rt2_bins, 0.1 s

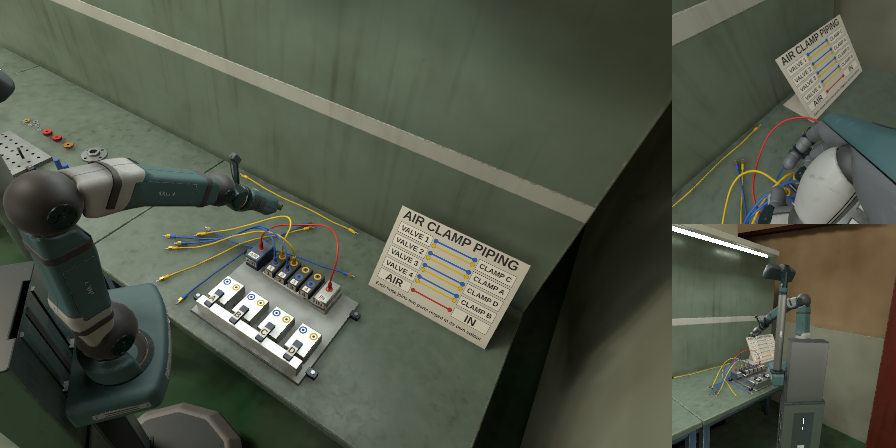R 432 319 372, 3 77 -64, 87 -34 -36, 13, tips 18 27 107, 18 67 108, 6 44 74. Base. Camera 300 -563 1156, 27 66 -70, 95 -30 9

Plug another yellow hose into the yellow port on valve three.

0 122 131 128 122 141 126 220 128 128 128 128 128 128 128 128 128 128 128 128
